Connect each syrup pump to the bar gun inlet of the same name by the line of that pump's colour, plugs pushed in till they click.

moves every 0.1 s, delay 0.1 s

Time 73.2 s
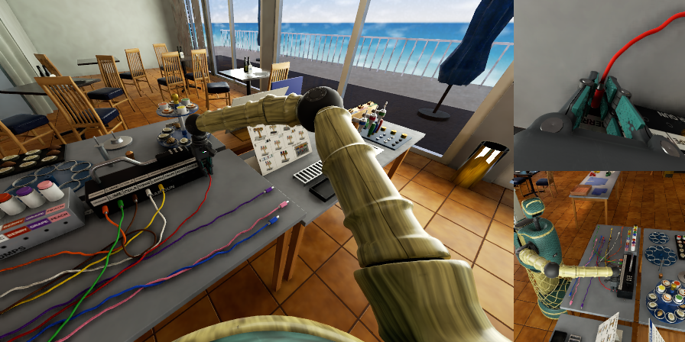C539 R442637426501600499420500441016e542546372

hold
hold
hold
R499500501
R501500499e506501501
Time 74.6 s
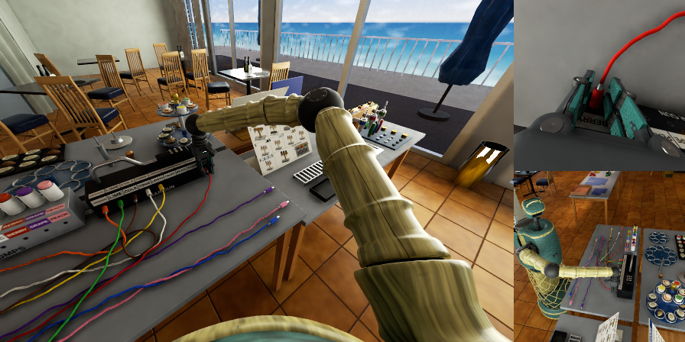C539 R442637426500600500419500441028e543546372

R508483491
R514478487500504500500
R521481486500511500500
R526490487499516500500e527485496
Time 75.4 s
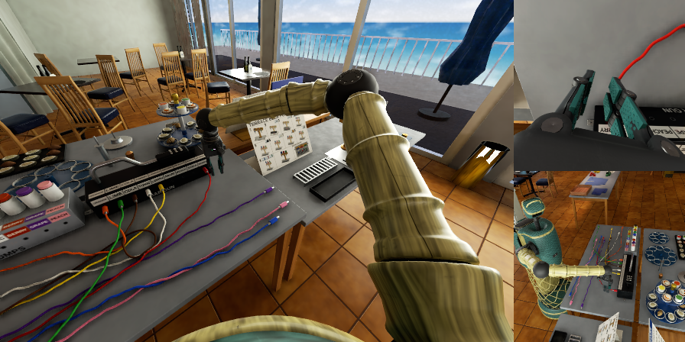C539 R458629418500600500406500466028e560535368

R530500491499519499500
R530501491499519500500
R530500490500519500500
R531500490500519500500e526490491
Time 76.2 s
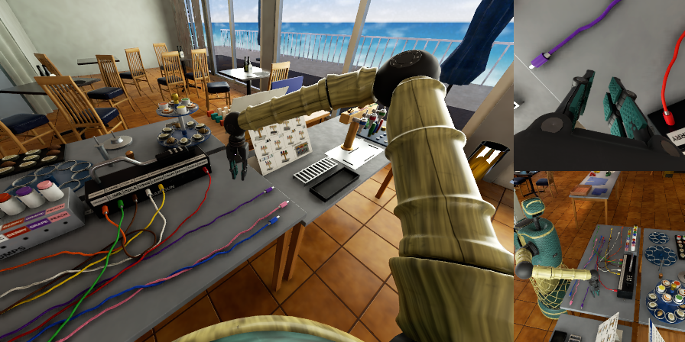C539 R484630409500600500403500524028e583525361

R530500490500519500500e524491488
R530500491500519500500e523492488
R530500491500518499500e522492488
R530502490500519499500e522493488
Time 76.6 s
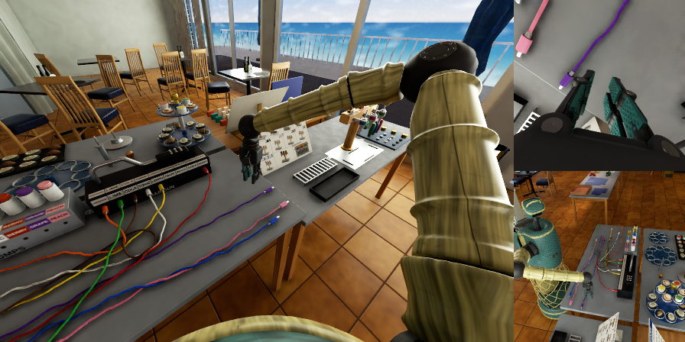C539 R497630405499600500414499551028e594521356

R529504490500519500500e521495488
R525509492499517500500e517497491
R519514494499516499500e510501496
R511513497500512499500
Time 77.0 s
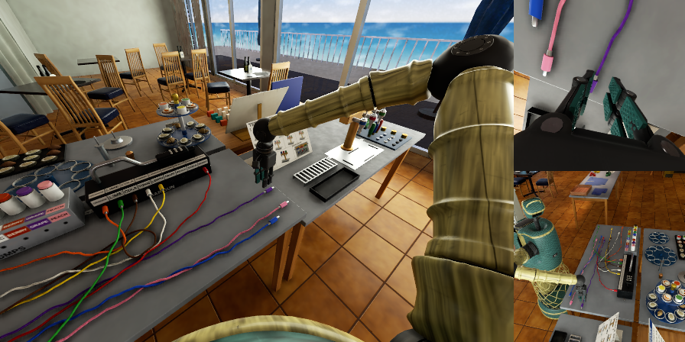C539 R510633401499600500431499573028e603519351

R504507499
R500500500500501500500
hold
hold
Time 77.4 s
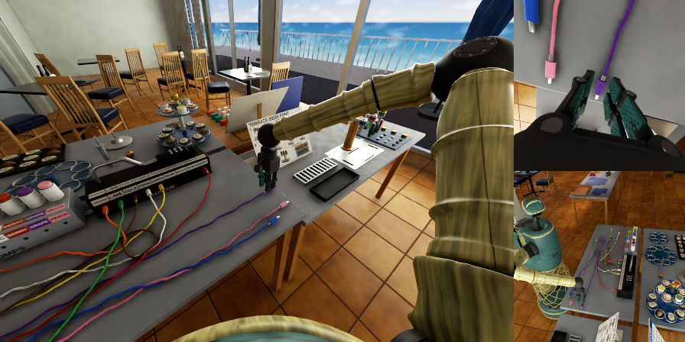C539 R513636400500600500440500580028e604519350

R498507502
R497514504501500500500
R497518503501501501500
R498518502
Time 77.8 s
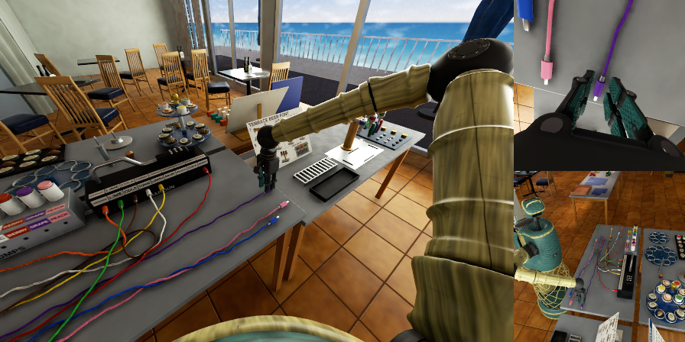C539 R513639401500600500440500580028e603520352

R500515500e498508505
R499512500e499507504
R499509500e499505503
R500505500e499502502
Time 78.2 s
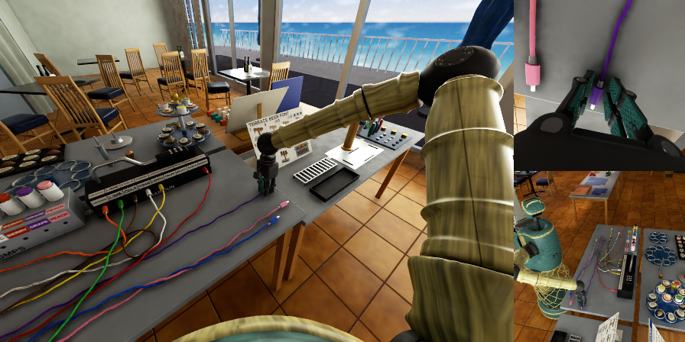C539 R512646402499600501441499580028e601523354

Re500501501
R500502499500500500472
hold
hold
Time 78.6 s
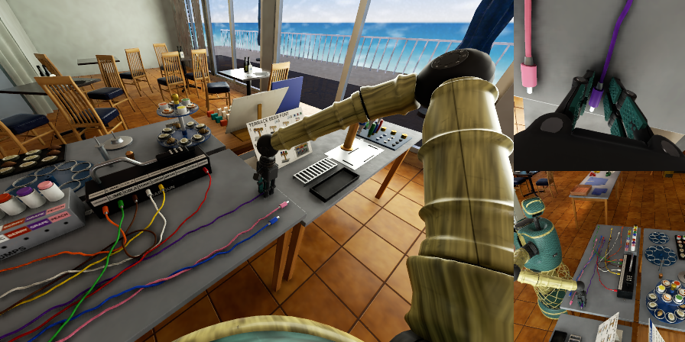C539 R512647402499600501441499580027e601524354

hold
hold
hold
R497488500
R494475500500498500500e503490493
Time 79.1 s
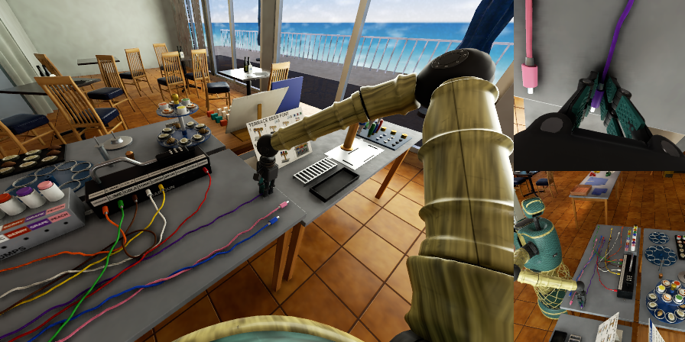C539 R512647402499600501441499580016e601524354

R488463499500491500500e501488493
R481460498500484500500e497488495
R475459498500482500500e492488497
R472462497500482500500e488490499
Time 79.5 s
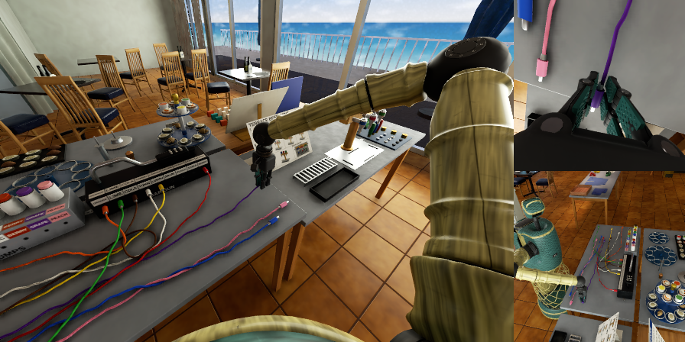C539 R507633402499600501431498572016e601519352

R467466497500481500500e482491502
R463471497500481500500e476493505
R459479496500481499500e472496508
R456484496500481500500e468499510
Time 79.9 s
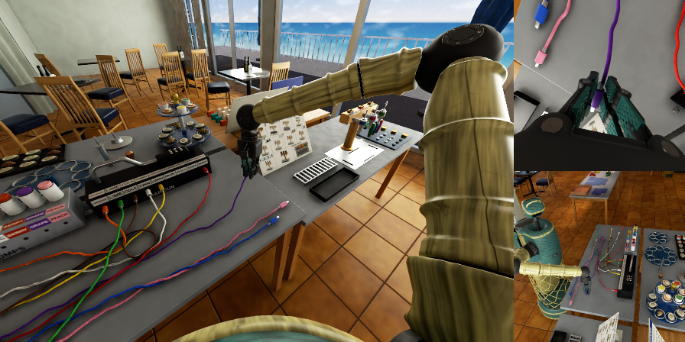C539 R493618400499600501413499549016e593515352

R454490495500481500500e466502511
R453494495500482500500e464505512
R452497495500482500500e463506511
R453499495500481501500e463507511
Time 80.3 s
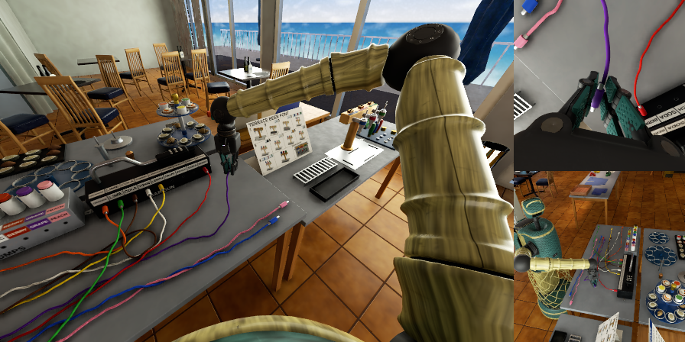C539 R473613399500600501403500522016e578515357

R453500495500481501500e463508510
R453501495500482500500e461510509
R453504496500482500500e460512508
R453506496500481501500e461514507
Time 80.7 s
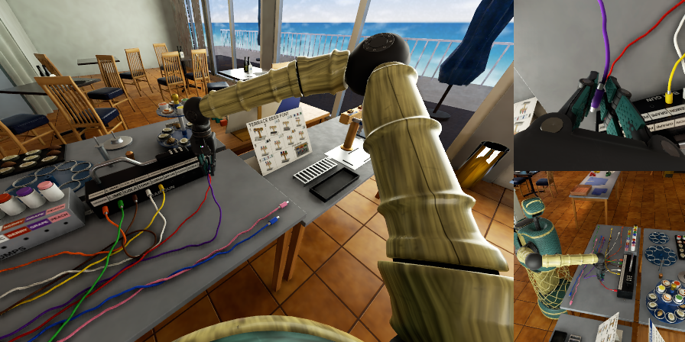C539 R452613397500600500400500494016e561519362

R454509496500481501500e461516507
R456515496500481500500e461519506
R460523497500482500500e463522506
R464530498501482501500e467525506
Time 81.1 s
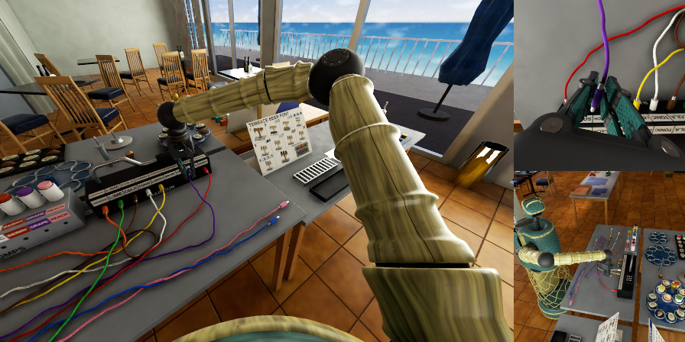C539 R432617395500600499406500465016e543526365

R469534503501483501500e471528506
R474535506500485501500e473530506
R481530509500491500500e479525504
R488522510
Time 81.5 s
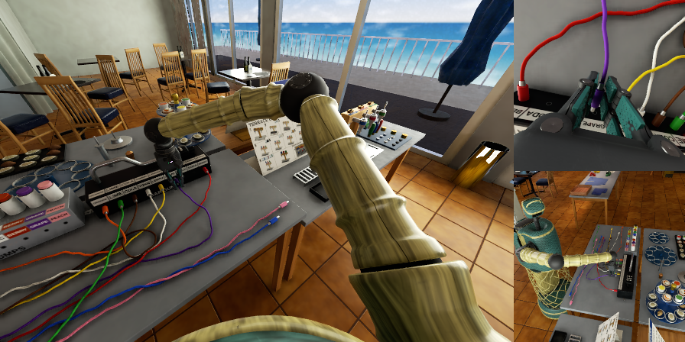C539 R418631396500600499418500442016e529538367

R495511507
hold
hold
hold
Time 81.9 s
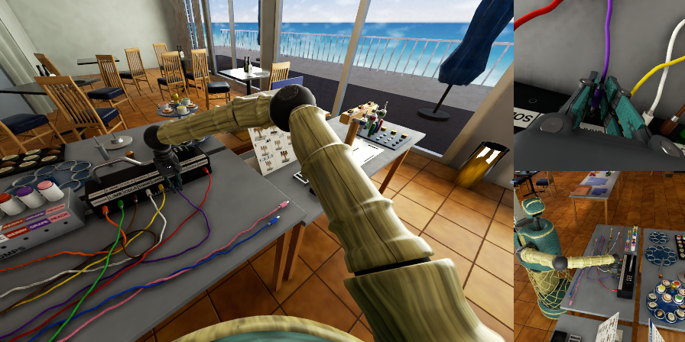C539 R415637399500600500420500440016e524543368

R500500500
R498501501
R497501502
R496501503
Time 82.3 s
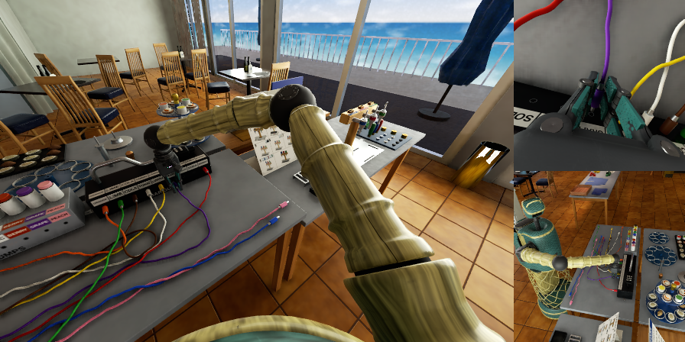C539 R414637399500600500420500440016e524544368

R497500504
R497500503
R497500503
R497500503
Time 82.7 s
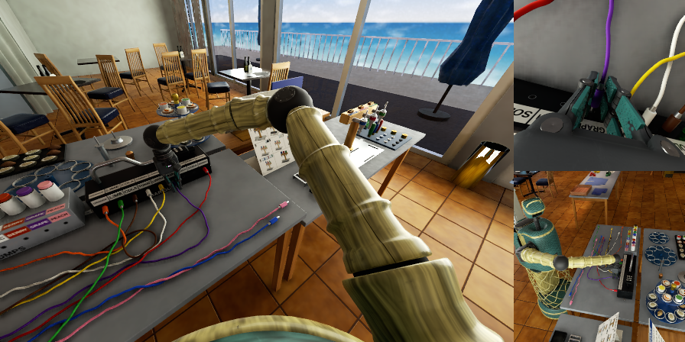C539 R413638401500600500420500440016e522544368

R497500504
R497500504
R496500504
R496500505
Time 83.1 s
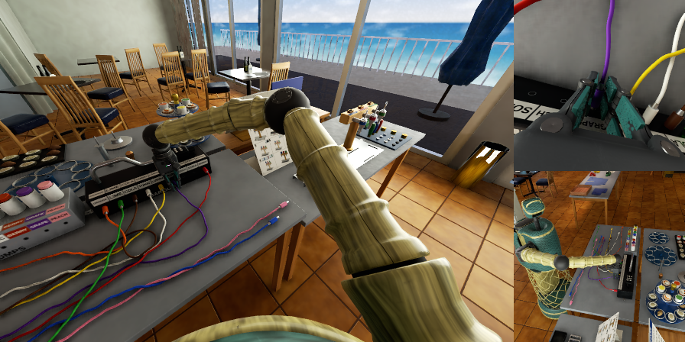C539 R412637402501600499420500440016e520545368

R496500505
R495500506501500501500
R495500506
R496500505
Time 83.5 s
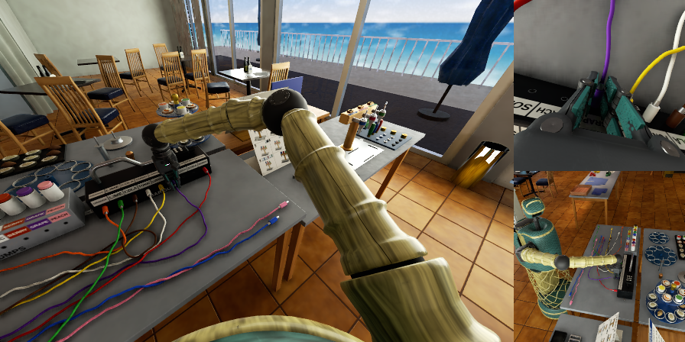C539 R411637404501600499420500440016e519546367

hold
R497500504
hold
R497500503
R499500501e502503502
R500500499
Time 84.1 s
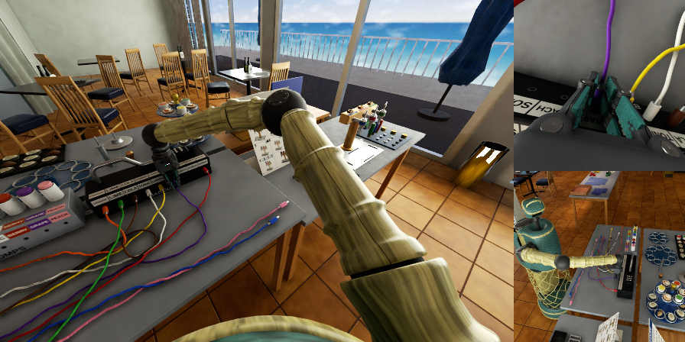C539 R411637404501600499420500440016e518546367

hold
hold
R500500499500500500512
hold
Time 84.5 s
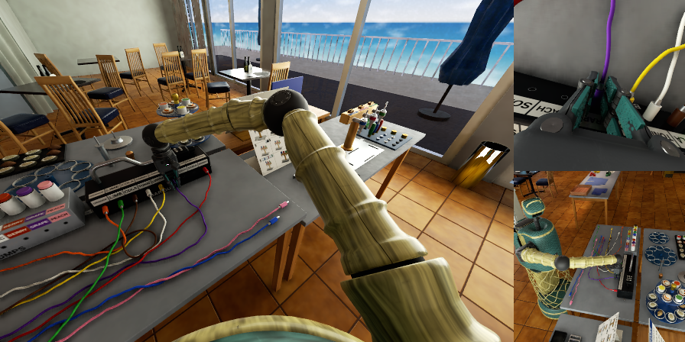C539 R411637404500600500420500440016e520546368

hold
hold
R501498499
R505490494
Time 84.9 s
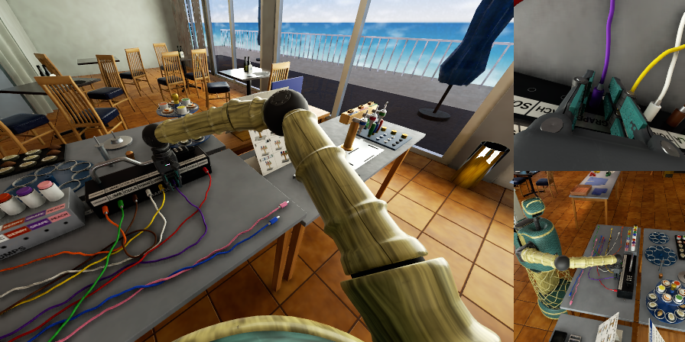C539 R411638404500600500420500440028e520546368

R511481489500501500500
R523479487500507500500
R534484487500513500500e535479501
R542491490499516500500
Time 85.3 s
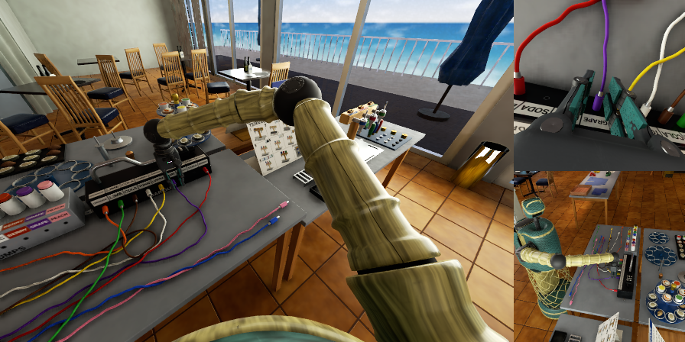C539 R418630399500600501416500446028e526539367

R546498491499517500500
R547500492500518500500e542483498
R546500492500518499500e542485497
R547501492499518499500e540486496
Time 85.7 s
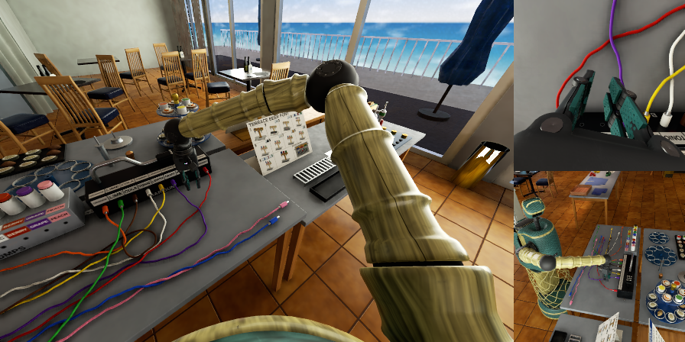C539 R438629395499600501405500470028e545530367

R547501492499518500500e540486494
R547501492499518500500e540487492
R547499492499518499500e539487491
R547500492500518499500e539488490
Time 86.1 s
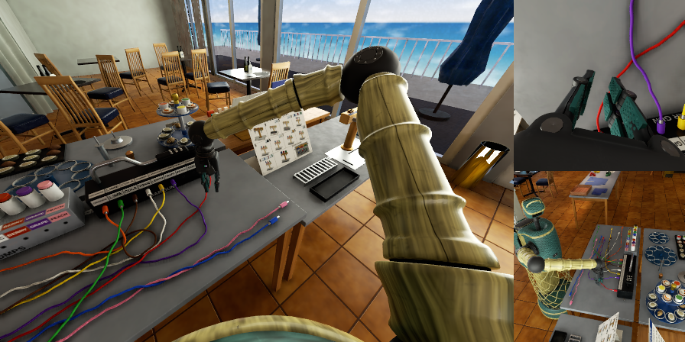C539 R459629391499600500400499497028e563524364

R547501492500518499500e539490489
R547500492499518499500e539490487
R547500492499518499500e538490486
R546500492500518500500e538490484
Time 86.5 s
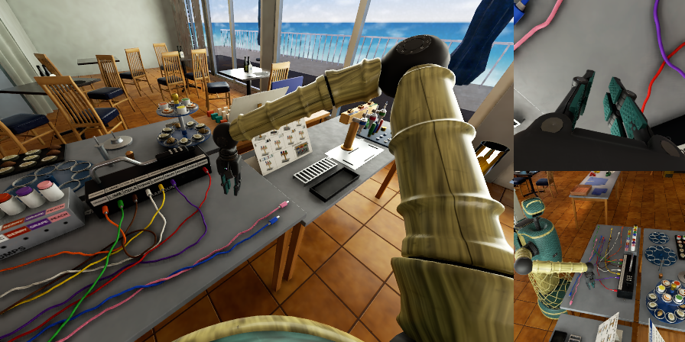C539 R480630387500600500403500525028e580519359

R546500491500518500500e538492483
R547500491500518499500e538494482
R546500492500517499500e538496481
R546500492499517499500e538497480
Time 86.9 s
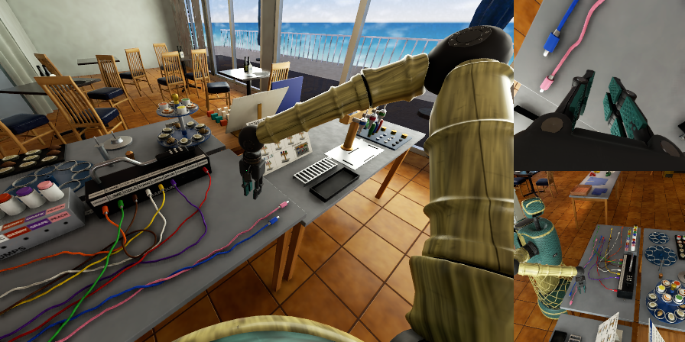C539 R500630383499600500414499550028e598516351

R546501492499518499500e538498479
R545503493500518499500e537500479
R541506493500517499500e533502480
R530511495500513499500
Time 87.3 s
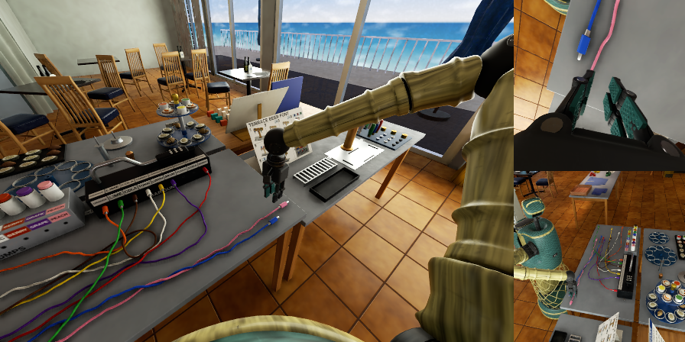C539 R520631380499600500430500572028e615515342

R517515497500509499500
R507510499500505499500
hold
hold
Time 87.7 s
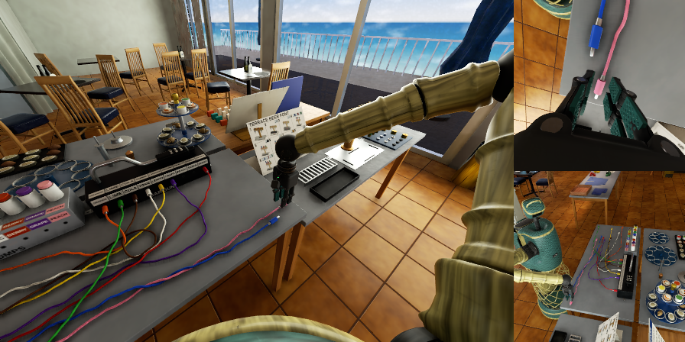C539 R527636378500600500439500579028e621516338

R499500500500500500500
R499501500
R498507501
R497514503501501501500
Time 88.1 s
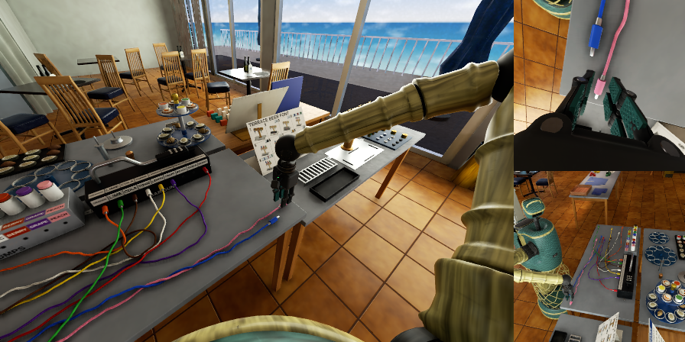C539 R527636378500600500439500579028e621516338

R497518503e497509509
R498518501e497510509
R499515500
R499512499
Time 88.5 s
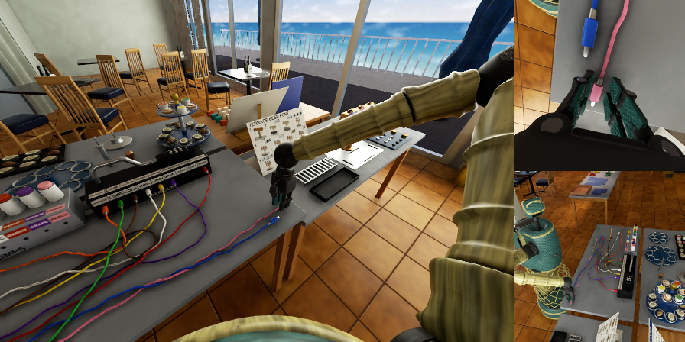C539 R526644379499600501440499580028e619520342

R499507500
R500505500
hold
hold
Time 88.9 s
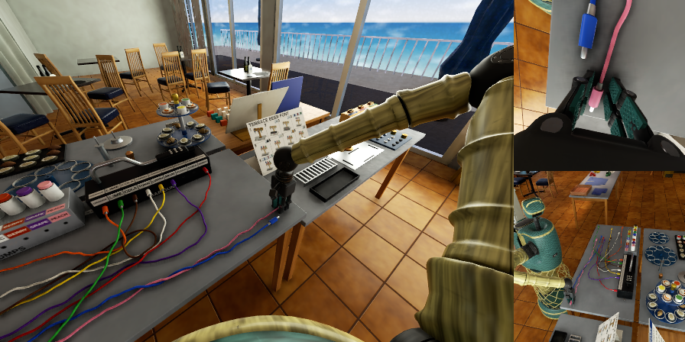C539 R526647380499600501440499580028e618521344

R500502500500500500472
hold
hold
R500501500
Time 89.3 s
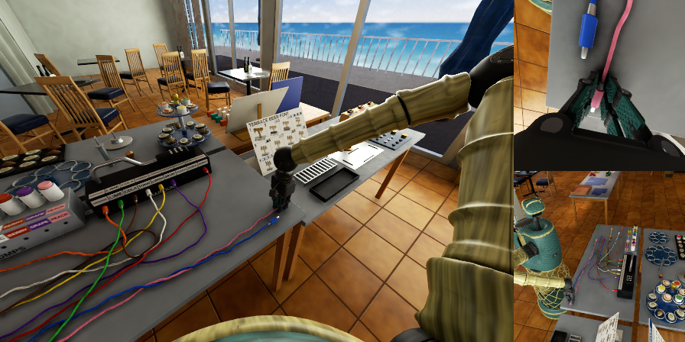C539 R526647380499600501440499580016e618521344

hold
hold
R498488500
R494475501500498500500e503491492
R486464503500491500500e500490494
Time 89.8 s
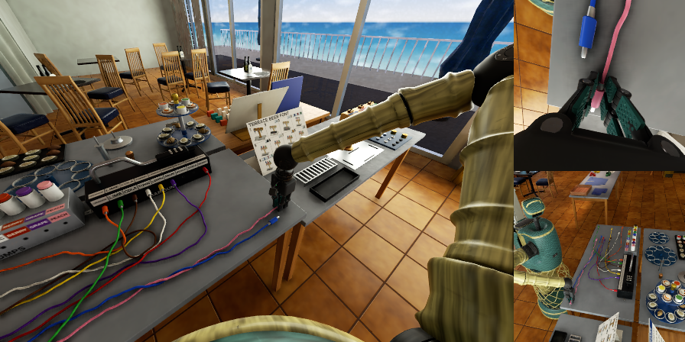C539 R525644379499600501440499580016e618520342

R478460504500485500500e493488497
R472462506500482500500e486487501
R468465507500481500500e482490505
R464469508500481500500e476492509
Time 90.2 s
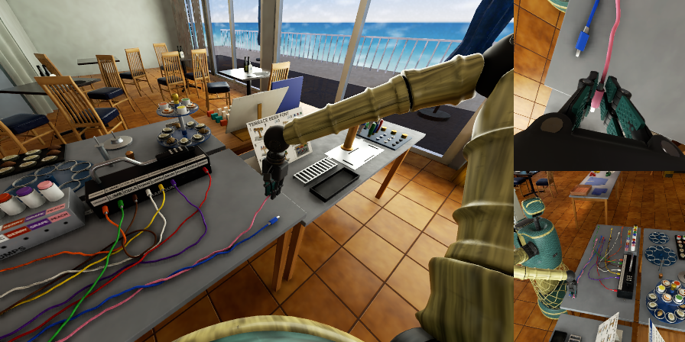C539 R516627382499600501423499564016e615515341

R460475509500482500500e471494512
R456482510500481500500e466498516
R454488510500481500500e463501518
R454493510500482500500e462503518
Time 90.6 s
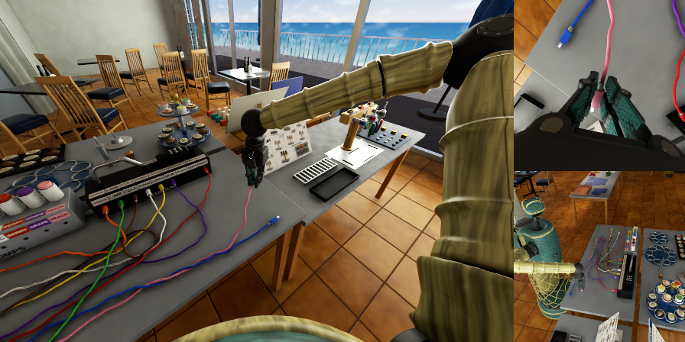C539 R497617386499600500408499539016e603512346

R454496510500482500500e461506518
R453498510500481501500e461508518
R453500510500481501500e460509517
R453501510500482500500e460510515
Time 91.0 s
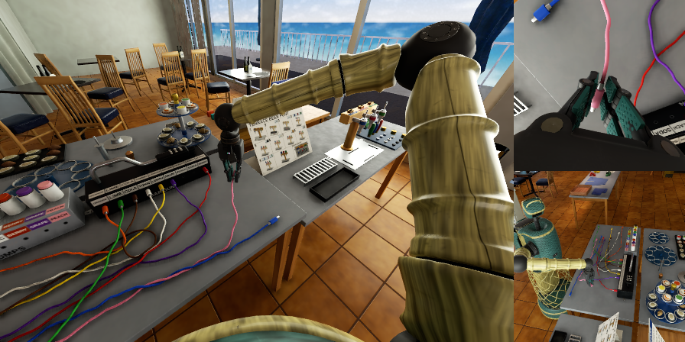C539 R477616391500600500401500511016e585514355

R453501510500482500500e459512514
R453502510501481501500e460514513
R453504510501481501500e460515512
R454508510500481501500e459517511
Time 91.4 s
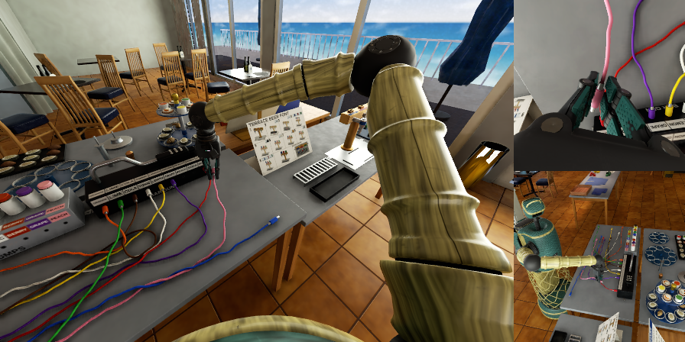C539 R454616396500600500402500479016e562521363

R455512510500482500500e459520510
R458519510501482500500e461524510
R462526509501482501500e464526509
R467531510501483501500e467528508
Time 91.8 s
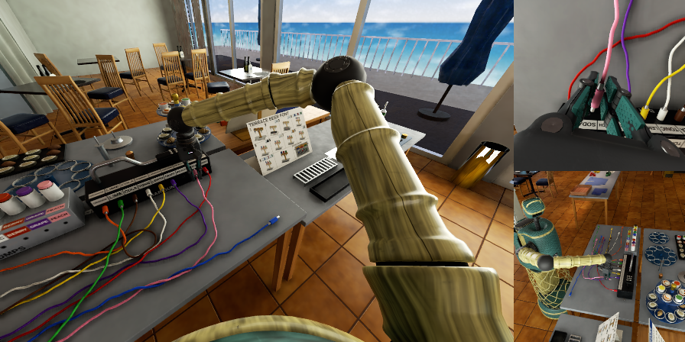C539 R437623400500600499410500456016e548529366

R473533512501485500500e471529507
R480529513501491500500e478525505
R487522512
R495512508
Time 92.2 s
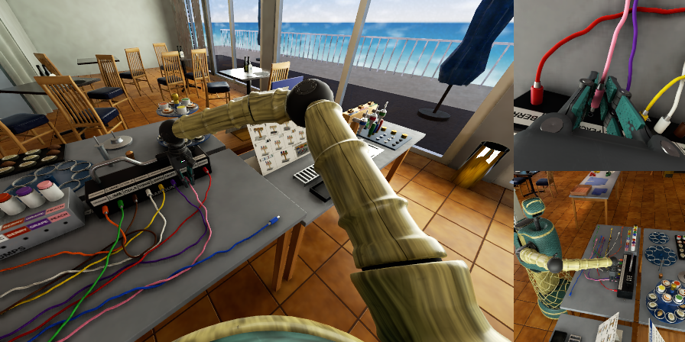C539 R426636405501600499420500440016e535541369

hold
hold
hold
hold
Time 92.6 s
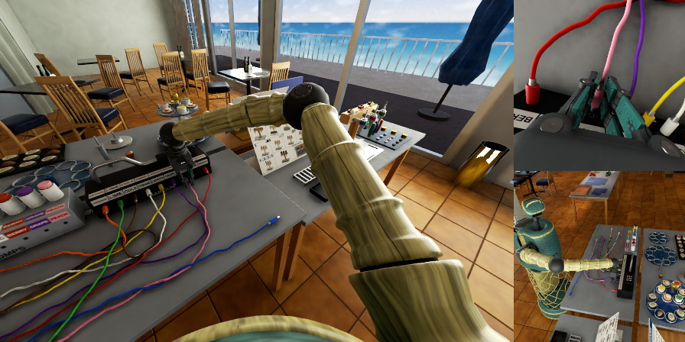C539 R425638407500600500420500440016e532543369

R498499501
R497499502
R496499503
R497500503
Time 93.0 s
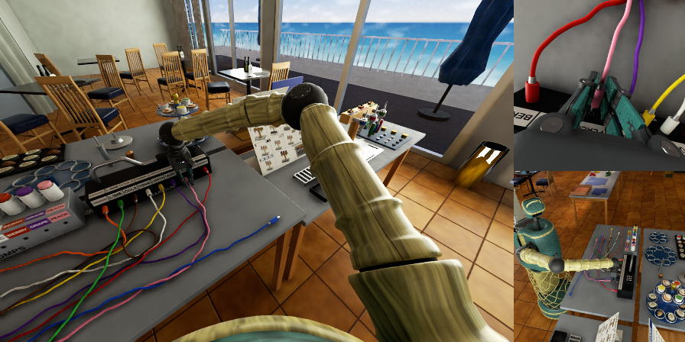C539 R424637407500600500420500440016e532543369

R497500503
R497500504
R497499504
R497499503
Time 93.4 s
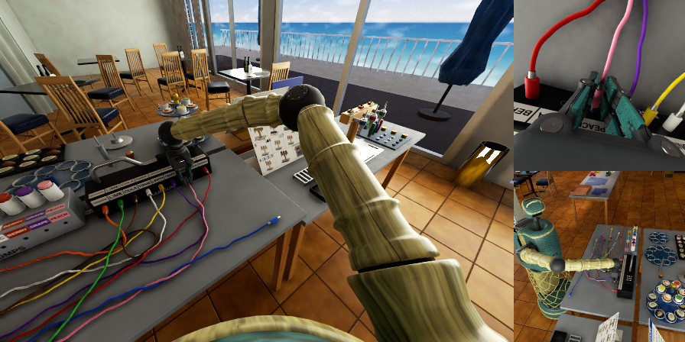C539 R423637409500600500420500440016e530544369

R497500504
R496500505
R496500505
R496500505
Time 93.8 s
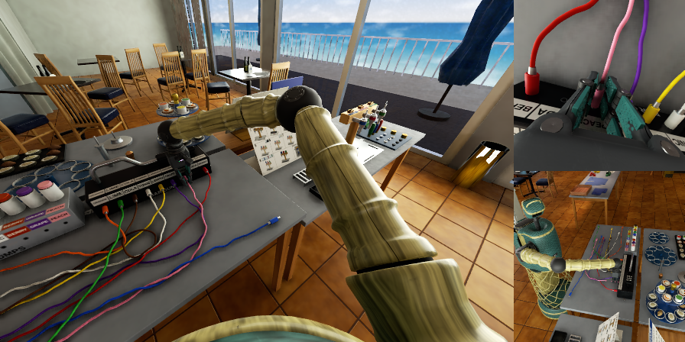C539 R422637411501600500420500440016e528545369

R495500506
R495500507
hold
hold
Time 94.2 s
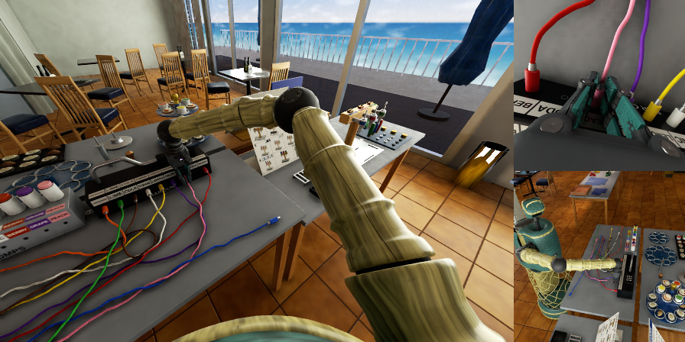C539 R421637412501600499420500440016e526545369

R499500501
R500500499
R501500498
hold
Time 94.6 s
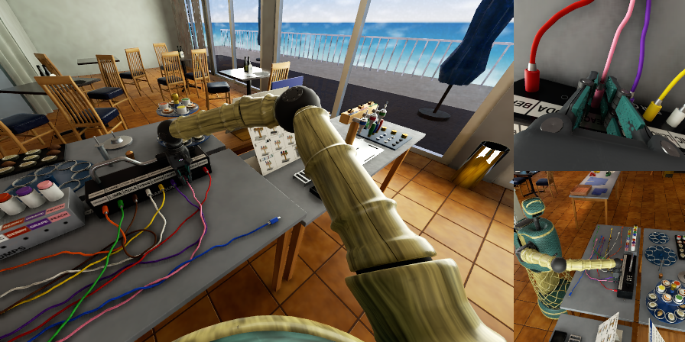C539 R421637411500600500420501441016e527545369

hold
R500499499500500500500
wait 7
R500500500500500500512
hold
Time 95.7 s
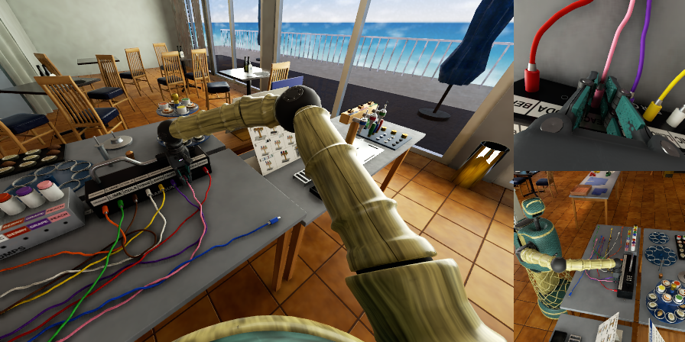C539 R421637411500600501420501441016e528544369

hold
hold
R501497498
R506487492499500500500
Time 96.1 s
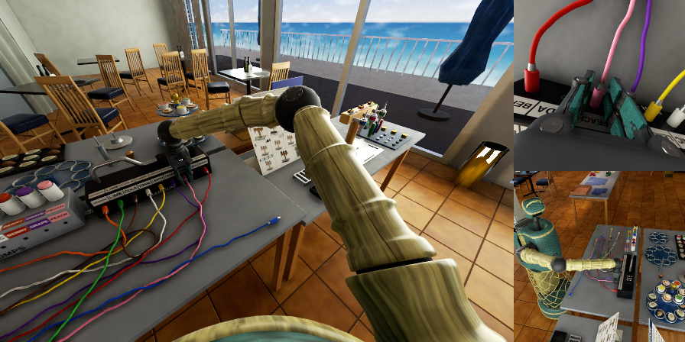C539 R421637411500600501420501441028e527544369

R512479486499501500500
R522480482500508500500e526479498
R530486480500515500500
R534493481500518500500
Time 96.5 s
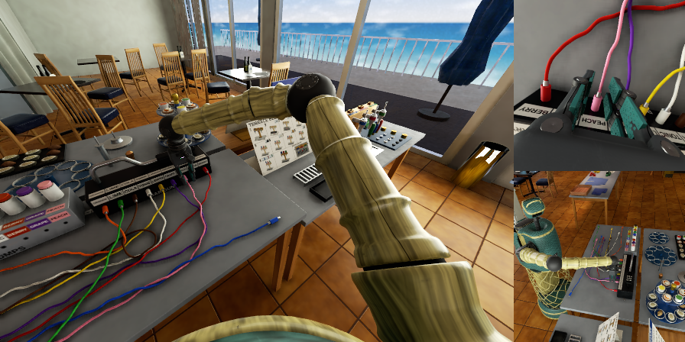C539 R429630405500600500415500447028e535537368

R536498481499519500500
R537501480499519500500e534484496
R538501481499519499500e533485495
R537501481499519499500e531484493
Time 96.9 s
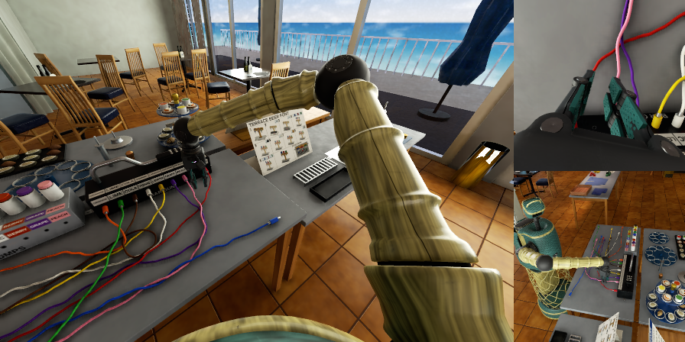C539 R444629396499600500404499474028e550528366

R537500481500519499500e531483491
R537500480500519499500
R537500481499519500500
R537500481499519500500e530485489
